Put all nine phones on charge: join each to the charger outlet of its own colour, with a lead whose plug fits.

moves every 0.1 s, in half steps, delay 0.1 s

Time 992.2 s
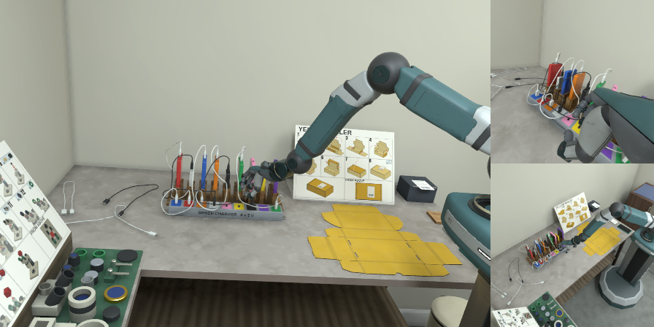C521 R514647554452587492467490594016t517525607i517569608m506544574e590532500

hold
hold
hold
B503500500
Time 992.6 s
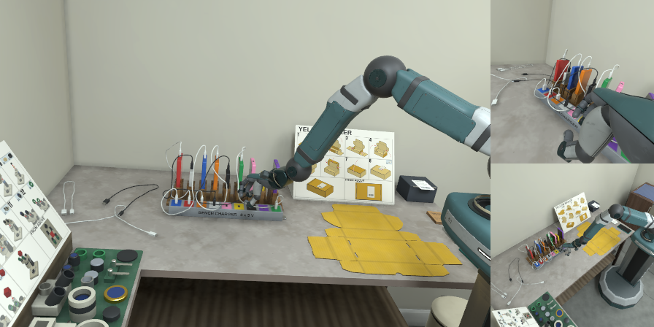C521 R514650551453588492464489593016t517525607i517569608m506544574e588534499

B511500500
B523500500
B536500501
B546500501
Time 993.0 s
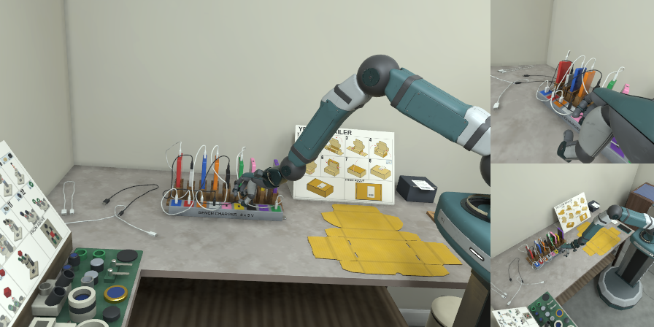C521 R507650550453588492464489593016t517525607i517569608m506544574e583534499

B554500501
B559500502
B562500502
B563500501
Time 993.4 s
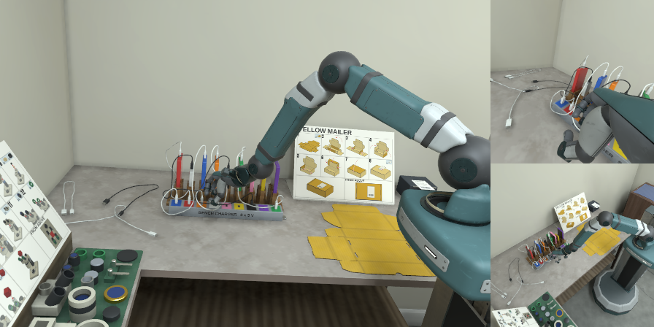C521 R482650548453588491463489592016t517525607i517569608m506544574e560534498

B561500501
B557500501
R502500499 B550500501
B541500501
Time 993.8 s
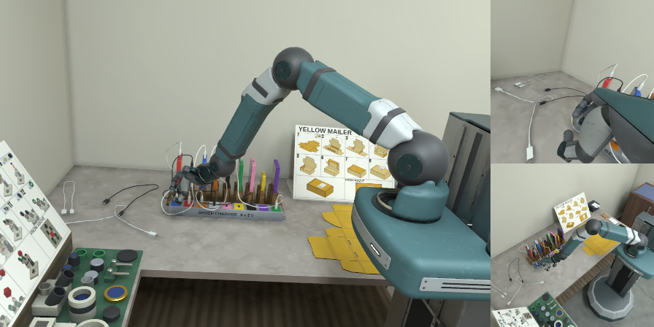C521 R456650546453588491463489592016t517525607i517569608m506544574e534534496

B531500501
B519500500
hold
hold
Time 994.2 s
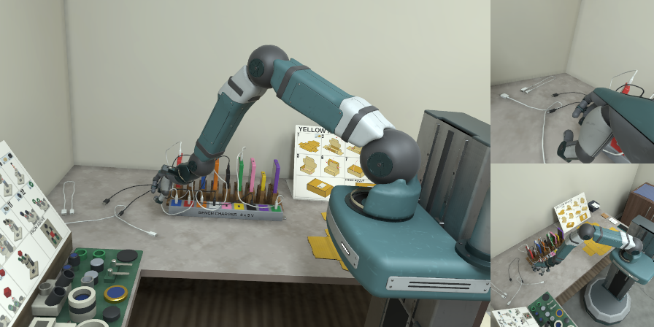C521 R444651545453588491463490592016t517525607i517569608m506544574e519534495

hold
hold
hold
hold
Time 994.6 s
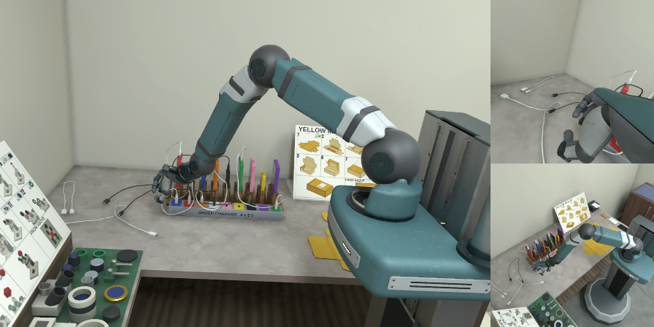C521 R444650545453588491463489592016t517525607i517569608m506544574e519534495

R502502499
R501516502496508507500
R501530504492514515500
R503536503488516516500
